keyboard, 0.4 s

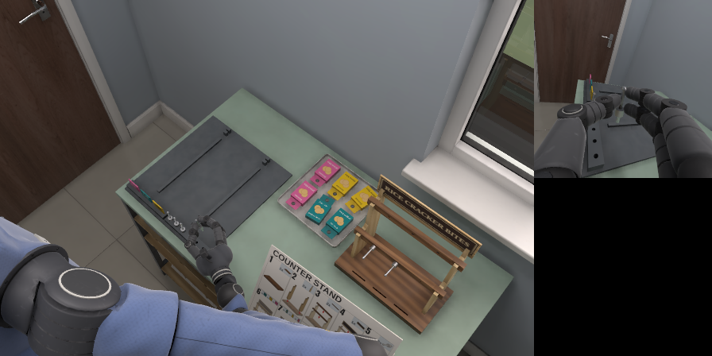R -271 1463 751, -41 12 91, 87 -26 42, 4, tips 0 -14 176, 15 13 178, -15 12 178. Base. Camera 1620, -4 85 53, 100 4 0

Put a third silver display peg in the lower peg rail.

> d72 r51 s30 k4 q5 l15 x4
